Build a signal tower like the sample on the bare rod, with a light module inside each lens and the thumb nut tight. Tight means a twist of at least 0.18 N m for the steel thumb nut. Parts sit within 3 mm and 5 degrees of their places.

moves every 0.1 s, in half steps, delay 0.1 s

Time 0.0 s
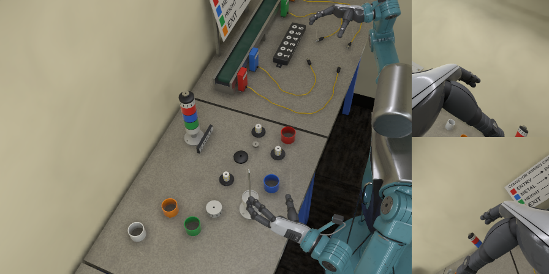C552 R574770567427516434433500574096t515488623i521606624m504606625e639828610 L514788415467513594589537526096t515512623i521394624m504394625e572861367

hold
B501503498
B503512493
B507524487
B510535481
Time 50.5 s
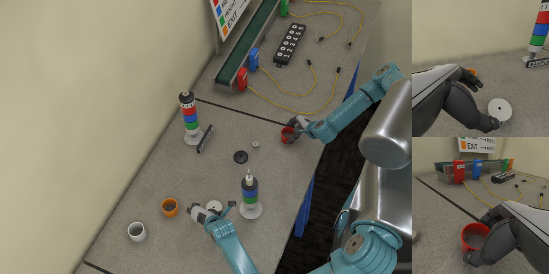C552 R544880541446584506511500599053t515510624i521578625m504578626e627809538 L464867453520579558594500466070t515496624i521411625m504410625e512823353

R489428483500492500500
R480418467500486500500t500512499m500494499
R471420448500478500500e490476512
R465422437500474500500e480480511
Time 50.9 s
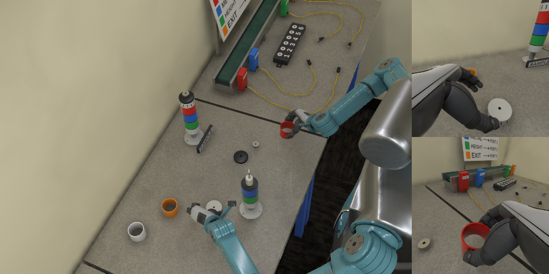C552 R542866537445584503506500600052t516510624i521578625m504577625e628805541 L464867453520579558594500466070t515496624i521411625m504410625e512823353

R462424434500472500500
R461426432500470500500
R461428432500470500500
R461426432500472500500
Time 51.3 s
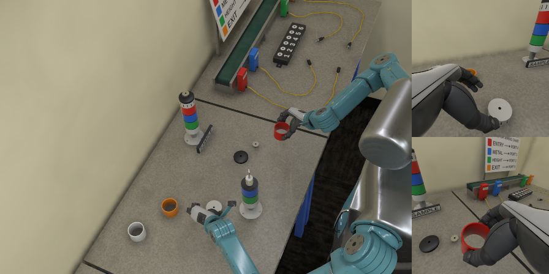C552 R534850522446584492485500599052t515510624i521578625m504577626e623802542 L464867453520579558594500466070t515496624i521411625m504410625e512823353

R461426432500472500500
R461426432500472500500e445484502
R462426434497472500500
R461426435499472499500
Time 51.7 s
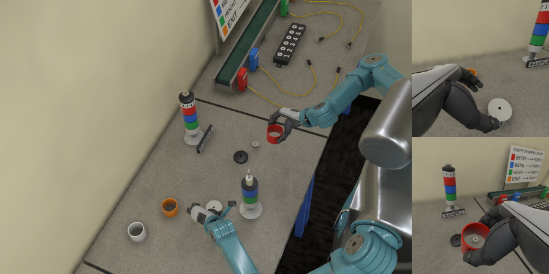C552 R526834508449584481465500594052t515510624i521578625m504577626e613800542 L464867453520579557594500466070t515496624i521411625m504410625e512823353

R460426434500470500500
R461426432500472500500
R460428431499472501500
R458438429499476501500e426474479
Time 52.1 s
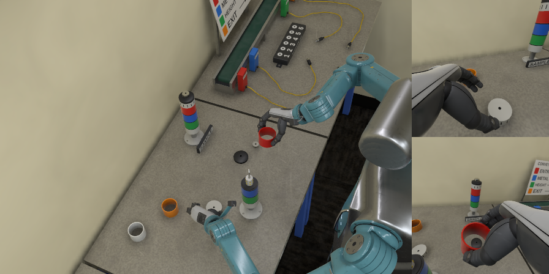C552 R518818493454584471446500584052t515510624i521578625m504577626e598796540 L464867453520579557594500466070t515496624i521411625m504410625e512823353

R458454427500480500500
R459472424500486500500
R459490424500492500500
R461504429
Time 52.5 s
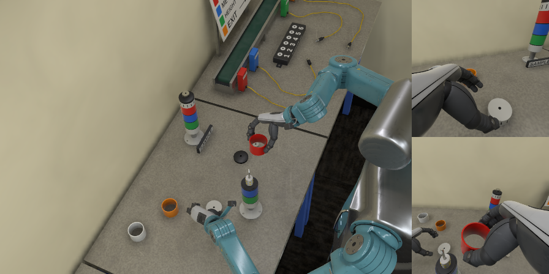C552 R509808477459584464434500575052t515510624i521578625m504577626e582792534 L464867453520579557594500466070t515496624i521411625m504410625e512824353

R467516438e448506453
R476526454e469508466
R488534476
R497544491
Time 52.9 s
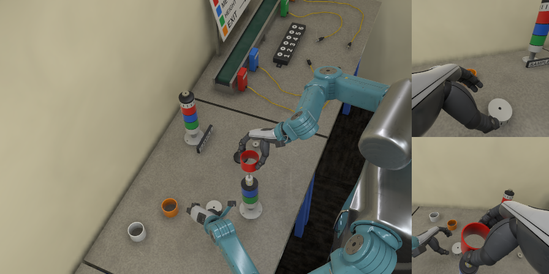C552 R502811464460584464434500575052t515510624i521578625m504577626e570794524 L464867453520579558594500466070t515496624i521411625m504410625e512823353

R500554500
R500562503
R500568500t499512500m501494499
R501566499e517528501
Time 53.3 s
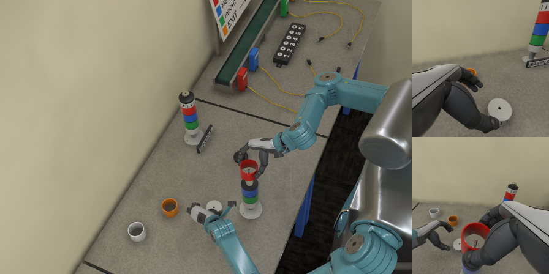C552 R501822463459584464434500575052t515510624i521578625m504577626e573800523 L464867453520579558594500466070t515496624i521411625m504410625e512823353

R500554500
R501534501
R501514501
hold
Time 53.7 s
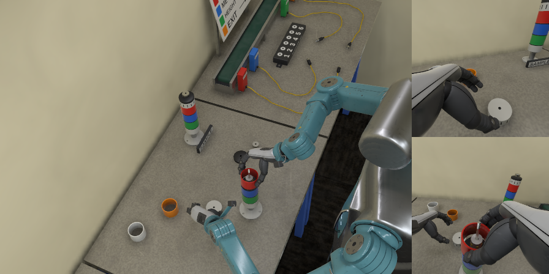C552 R501833463459584464434500575052t514510625i521577625m504577626e575805523 L464867453520579557594500466070t515496624i521411625m504410625e512823353

hold
R497502500502500496500 L503510509
R496506501504500493500 L507522516
R496508501503500494500 L509536524
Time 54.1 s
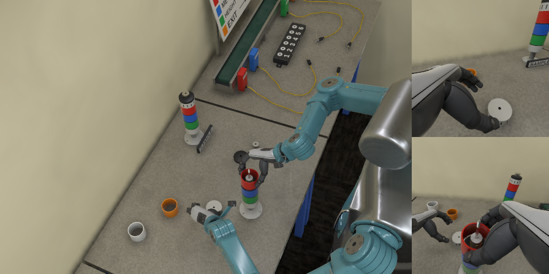C552 R501834463460584464434501575052t514510625i521577625m504577626e575805523 L464867454520579558594500466070t515496624i521411625m504410625e513824354

R499510501 L510544529
R500510500t501512499 L510546529
R501508501t501509499i500495500m500496499 L509542527t500497500i500504500m500503500
R500506500t500503500i500498500m500499500 L506534521t500495500i500506500m500505500
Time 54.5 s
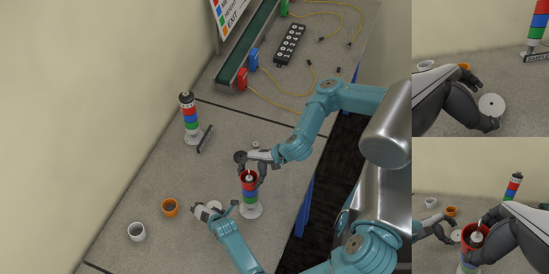C552 R501836463462586465434501575052t514510625i521577625m504577626e575805522 L466876459521579557594500466070t515496624i521411625m504410625e515827360

Rt500499500i500501500m500501500 L505522514t500495500i500506500m500505500
Rt499499500 L504512507t500495500i500506500m500505500
Rt499498500i500502500m500502500 Lt500495500i500505500m500505500
Rt499498500i500503500m500503500 Lt500495500i500505500m500505500
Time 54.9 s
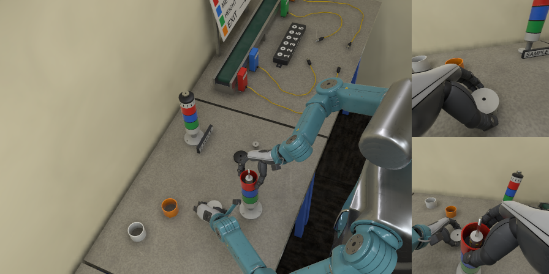C552 R501836463462586465434501575055t515508625i521579625m504578626e575806522 L468881462521579557594500466059t516491624i521418625m504416625e517829365

Rt500495500i500508500m500507500 Lt500496500i500505500m500505500
Rm500509500 Lt500501500i500499500m500505500
Rt501498500 Lt500496500i500501500m501500500
Rt501501499i500502500 Lt500491500i500504500m500500499
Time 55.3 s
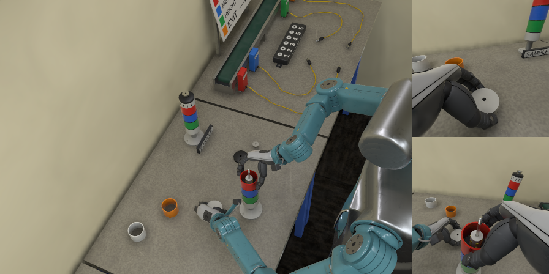C552 R501836463462586465434501575065t514505625i521585625m504585626e575806522 L468881462520579557594500466054t515489624i521421625m504421625e517829365

Lt500487499i500507499m500501499
Lt500489499m500503499
R507494504i500501500 L499490499t501485498i499510499m500505499
R517484515 L499472499t501483497i499512498m500506499e490490490
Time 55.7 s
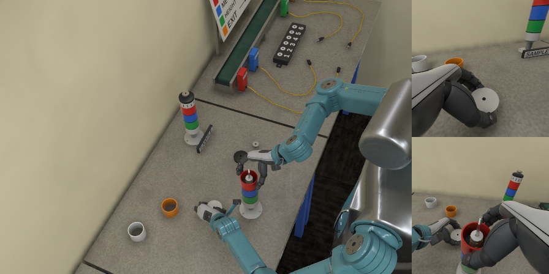C552 R501836463462586465434501575067t515506624i521587625m504588626e575806522 L468881462520579558594500466052t515487625i522421625m504419625e517829365

R526476533501500499500 L500448500500498500500t501481497i499514498m500508499e486488483
R532476555504502496500 L504424502
R523496571507504490500e535476541 L510408502500494500500
R497530579512504483500e526480528 L516398499500490500500
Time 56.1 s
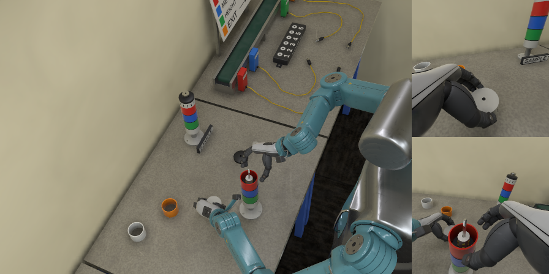C552 R506832470463587466434501575067t515506624i522588625m504588626e580803528 L468871462520579558594500467051t515487624i521421625m504420625e514827361

R479554583516506479500e514488515 L518398499500490500500
R473562583516506479500 L518396499500490500500
R473560583516506479500 L520396501500488500500
R475562581518506481500 L523396501499488499500
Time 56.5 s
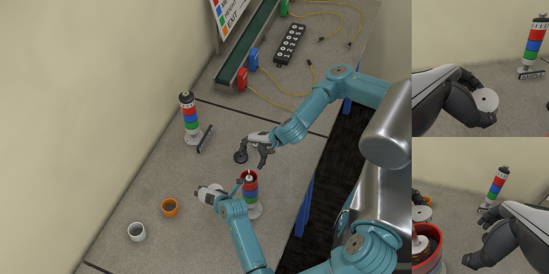C552 R504842488474594477437502578067t515506624i522588625m504588626e584800532 L471849462515579559597501475051t515487624i521421625m504420625e512824359

R475560581518506481500 L523394501499488499500e475474520
R475562581518506481500 L520394501500488500500e472468526
R475558578518506481500 L523396501500488500500e473468533
R476554574516506482500 L530398502500488500500e475466540
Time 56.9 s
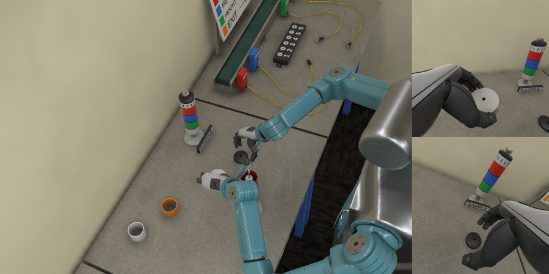C552 R499855506488599489441502581067t515506624i522588625m504588626e582801530 L476827462509579560599501484051t515487624i521421625m504420625e508820363

R481546562513504485500 L548414502500490500500
R486534543510504490500 L572440501500492500500
R492520524506502495500 L588470500
R498508510 L591496500
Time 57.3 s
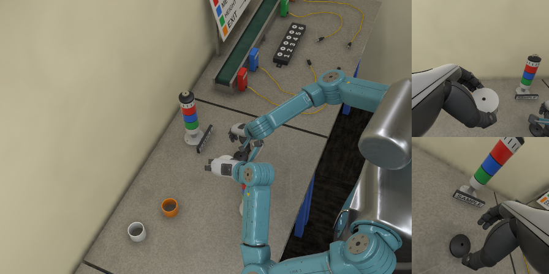C552 R495865519500600499444501583067t515506624i522588625m504588626e577802526 L485809462504579561600501492051t515487624i521421625m504420625e504815371

L574518502499500499500
R500500500 L544530503
L518526502e507510493
L506514500
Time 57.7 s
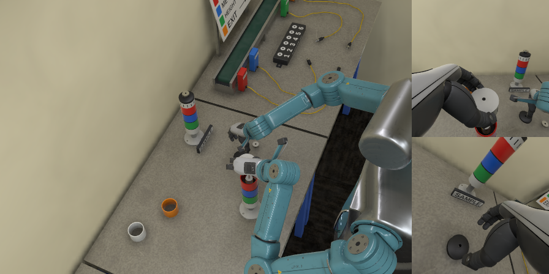C552 R495866521500600500444500583067t515506624i522588625m504588626e576802526 L500811462504579561600501493051t515487624i521421625m504420625e508818375

hold
hold
hold
R500514500 L497504500497500500500
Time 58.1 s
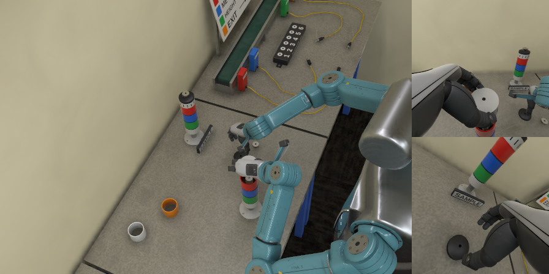C552 R495866521500600500444500583067t515506624i522588625m504588626e576802526 L501813462504579561600500493051t515487624i521421625m504420625e508819374

R500528500 L497508500
R500544500 L500514500497500500500
R500554500e495518486 L500522500
R500556500 L500532500
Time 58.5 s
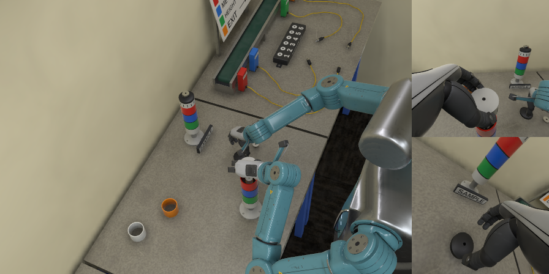C552 R495873521501600500444501583067t515506624i522588625m504588626e576804524 L501815462504580559600500493051t515487624i521421625m504420625e508819374

R500550500t500505500i500496500m500497499 L500540500
R500540500t500507500i500494500m500495499 L500544500
R501528499 L500542500
R500514500t500505500i500495500m500495500 L500532500
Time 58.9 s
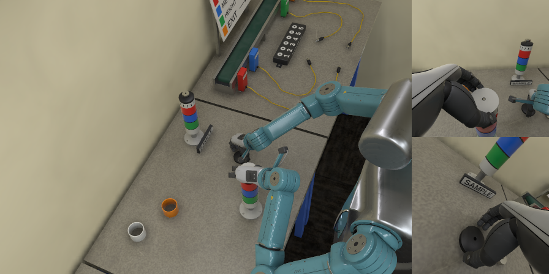C552 R495883521500600500444501583059t515510624i521584625m504585625e575809520 L501824462504581559600500493051t515487624i521421625m504420625e511823371

Rt500505500i500495500m500495500 L500522500t501485498i500510499m500505499
Rt500500501i500495500m500495500 Lt500495500i500503500m500502500
Ri499500500m500495500 L500504500t500501500i500499500m500499500
Rt500504500i499498500m500500501 Lt500501500i500499500
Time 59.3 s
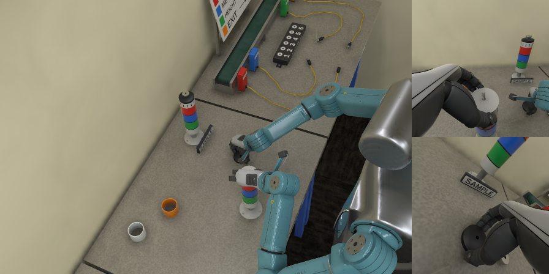C552 R495884521500600500444500583053t515511624i522580625m504580625e575809520 L501827462504580559600500493052t515488624i521421625m504420625e512825368

Rt501513499i499495500m500499500 Lt500502500i500498500m500498500
Rt501520497i500490499m500498499 Lt500502500i500498500m500497500
Rt501520497i500488499m500496499 Lt500505500i500494500m500494500
Rt501520497i500486498m500493499 Lt500505500i500494500m500494500
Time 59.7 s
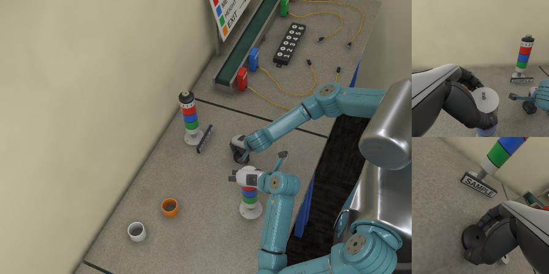C552 R495884520500600500444500583051t515514624i521580625m504580625e575809520 L501828462504581559600500493057t515490624i521418625m504417625e512825368

Rt501519497
hold
hold
hold
R500482500 L500488486t500499500m500501500e492490488
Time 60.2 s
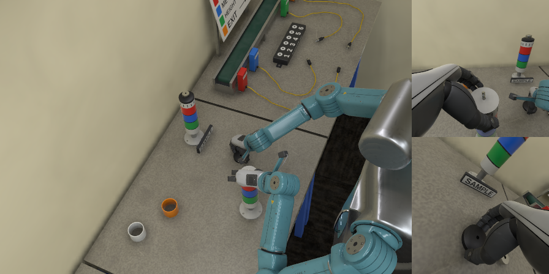C552 R495884521500600500444500583050t515514624i521580625m504580625e575809520 L501828462504581559600500493067t515494624i521413625m504412625e512825368

R500462497 L498478469
R500436492500496500500 L492468447
R501420483500490500500 L485466432500498500500
R502408470500480500500e507454534 L467476421499494499500
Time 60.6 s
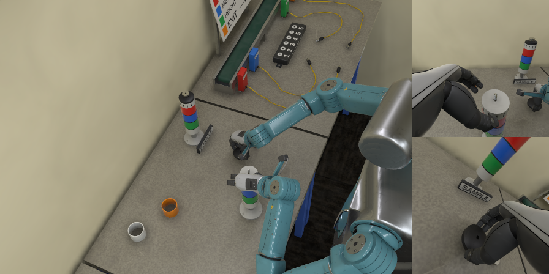C552 R495874519500600500442500582050t515514624i521580625m504580625e576806523 L500823454504580559600500493065t515493624i521413625m504413625e511823364

R504406458500474500500 L452494416497490500500
R504408449500470500500 L445504415497490500500
R505408446499468499500 L443504416500488500500e510472406
R506408448500468497500 L443504416500488500500
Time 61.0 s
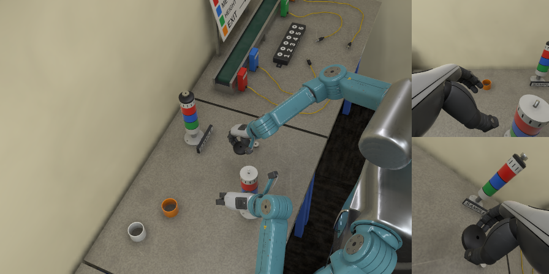C552 R496855510499600500427499569050t515514624i521580625m504579625e578798529 L489821436500581559600500500065t515493624i521413625m504413625e511820347

R506408448500468497500 L443504416497488500500
R505410446500468500500 L442506415497488500500
R505408446500468500500e493452507 L443506416500488500500
R506408448499468499500e490450504 L446504422500490500500
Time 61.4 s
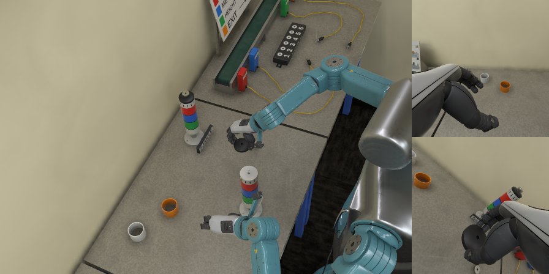C552 R497835499500600500413499550050t515514624i521580625m504579625e577789532 L477822418495581558600500508065t515493624i521413625m504413625e515812327

R505410446499468499500e489454500 L453504432497490500500
R505414441499468499500e482458492 L465504448497492500500
R506422434500472500500e476460487 L476502465500494500500
R508444418500478500500 L488502481
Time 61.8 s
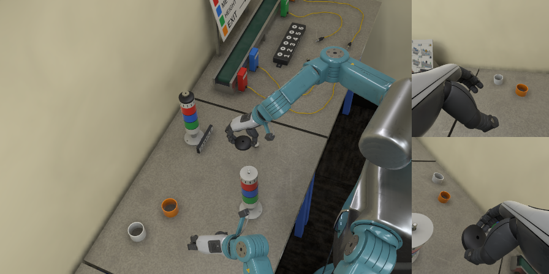C552 R498816487500600500404500528050t515514624i521580625m504579625e575779532 L468823405492582557599500515065t515493624i521413625m504413625e519803315

R509468407499486499500
R509494407
R508512418500498500500
R506526445
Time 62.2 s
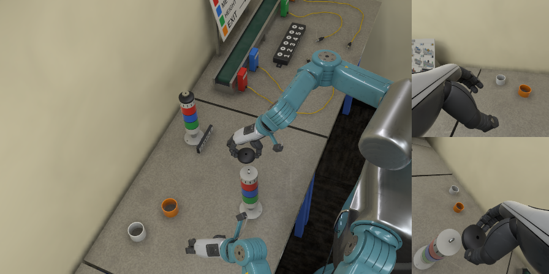C552 R500811468500600500402500520050t515514624i521580625m504579625e566776524 L467823404491582557599500515065t515493624i521413625m504413625e520802313

R502528473
R502520493
R501508499
hold
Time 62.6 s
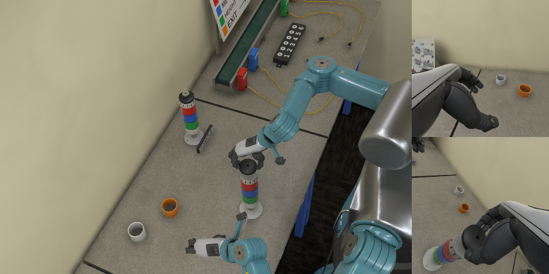C552 R501816463500600500402500520050t515514624i521580625m504579625e563778520 L467823404491582557599500515065t515493624i521413625m504413625e520802313

hold
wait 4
R501504499
R501508499501500501500
R501512499
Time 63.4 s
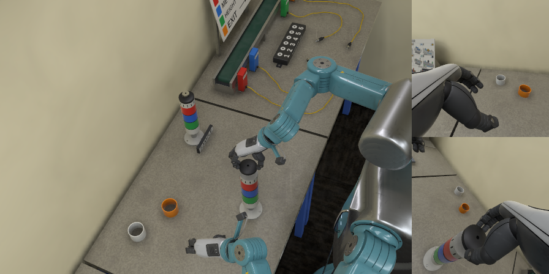C552 R501816462500600500402500520050t515514624i521580625m504579625e563778520 L467823404491582557599500515065t515493624i521413625m504413625e520802313

R501516499
R500522500
R500526500e503504503
R500522500e503502503
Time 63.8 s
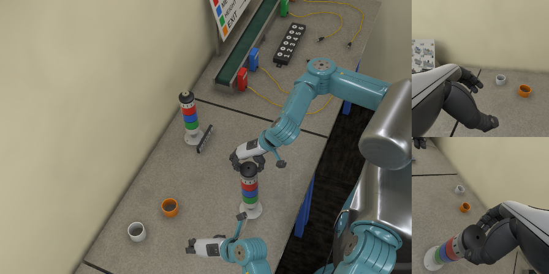C552 R501819462499600501402499519050t515514624i521580625m504579625e563780520 L467823404491582557599500515065t515493624i521413625m504413625e520802313

R500516500t501515498i499490499m500495499e501510499
R500510500t500505500i500497500m500498500e500510497
Rt500499500i500501500m500501500e500502500 L500502500
Rt500499500i500501500
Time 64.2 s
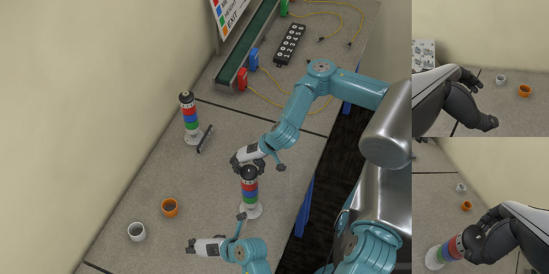C552 R501823462500600501402499520051t515514624i521580625m504580625e563782520 L467823404491582557599500515065t515493624i521413625m504413625e520802313

Rt500499500i500502500m500502500
Rt500498500i500502500m500503500
Rt500494500i500506500m500506500
Rt500494500
Rm500504500
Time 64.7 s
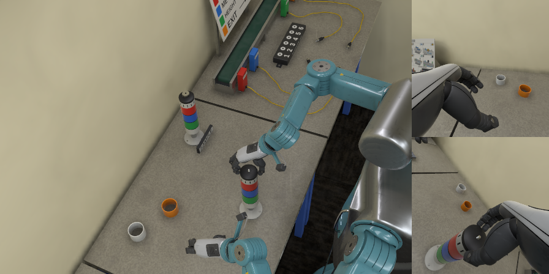C552 R501823462499600501402499519058t515510624i521584625m504584625e563782520 L467823404491582557599500515065t515493624i521413625m504413625e520802313

hold
hold
hold
R500482500
R500464503500502500500t500503500i500497500m500497500
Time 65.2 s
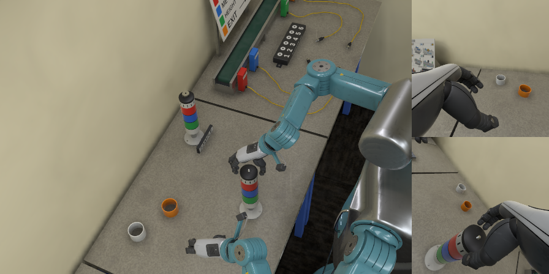C552 R501823462500600501402499520066t515506624i521587625m504587625e563782520 L467823404491582557599500515065t515493624i521413625m504413625e520802313

R502458520500508500500t500509500i500492500m500492500
R504468540500514500500t500512500i500488500m500488500
R508506564500522500500t500511500i500489500m500489500
R510546581500530500500t500503500i500498500m500499500
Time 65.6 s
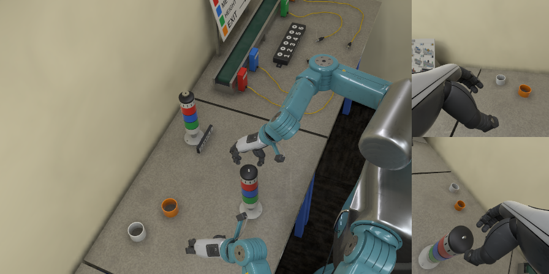C552 R502816468499600501404499527048t515515625i521578626m504578626e564778522 L467823404491582557599500515065t515493624i521413625m504413625e520802313

R511566588500532500500t500499500i500498500m500498500e543530537
R511566588500532500500t500502500i500498500m500498500e543528534
R511566585500532500500t500506499i499494499m500496499e542528530
R511568585500532500500t500502500i500498500m500498500
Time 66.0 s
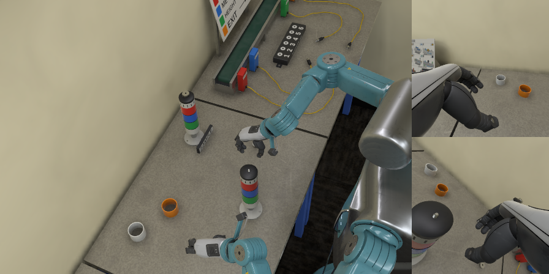C552 R504829486500600500413499549042t515518625i521574625m504575626e573784530 L467823404491582557599500515065t515493624i521413625m504413625e521802313

R510566587500532500500t500503500i500498500m500498500
R511566588500532500500t500500501i500501500m500500501
R511566588500532500500i500501500
R511566585500532500500m500501500
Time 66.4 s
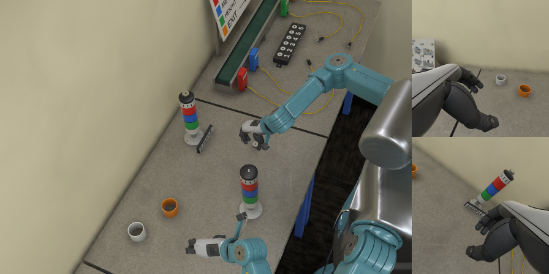C552 R507843505500600500426500568037t515521625i521572625m504573626e581790534 L467823404491582557599500515065t515493624i521413625m504413625e520802313

R511566585500532500500t500500499e524520508
R510564587501532501500e520516506
R510560581501530501500
R509554574500526500500
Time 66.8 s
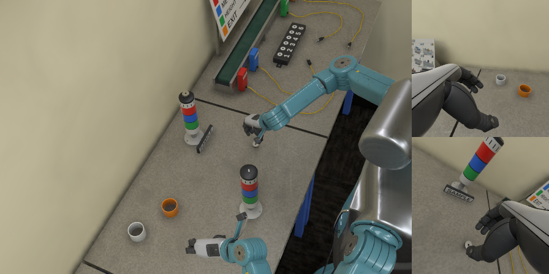C552 R509857523500600500444500583038t515521624i521573625m504574626e587795536 L467823404491582557599500515065t515493624i521413625m504413625e520802313

R508542555500520500500
R504528537500514500500
R504514519
hold
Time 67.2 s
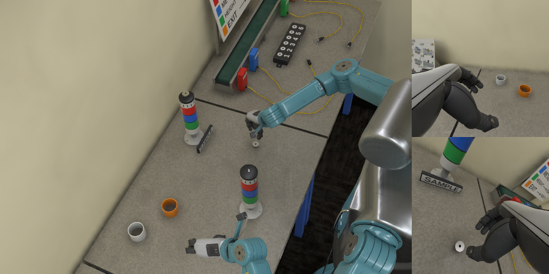C552 R510865534500600499456501590038t515521624i521573625m504574626e589799536 L467823404491582557599500515065t515493624i521413625m504413625e520802313

R500500500
hold
hold
R499514499
R499530499
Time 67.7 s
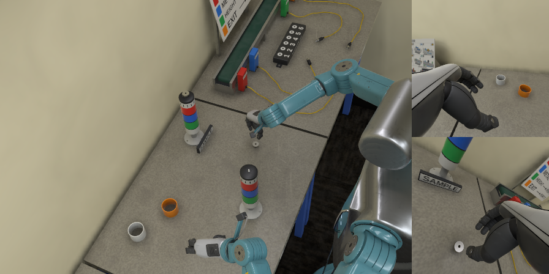C552 R510865534500600500456500590038t515521624i521573625m504574626e589799536 L467823404491582557599500515065t515493624i521413625m504413625e520802313

R500546497500502500500
R500554497
R500556497e491520484
R500550500t500502501i500498500m500497500
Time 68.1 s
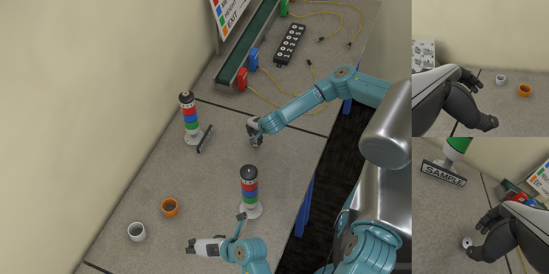C552 R510876533500600499457501590038t515521624i521573625m504574626e588803533 L467823404491582557599500516065t515493624i521413625m504413625e520802313

R500540500t500504501i500495500m500494500
R501528501t500504500
R500514500t500505500i500495500m500494500
Rt500506500i500495500m500494500
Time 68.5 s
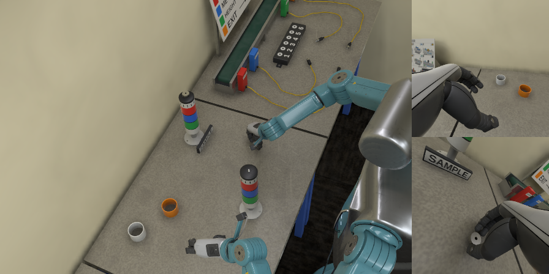C552 R510883534500600499457501590029t515524625i521569625m504568626e587806531 L467823404491582557599500515065t515493624i521413625m504413625e520802313

R500500500i500495500m500494500
Rt500505500i500495500m500494500
Rt500503499i500498499m500498499
Rt501511497i500495498m500497498
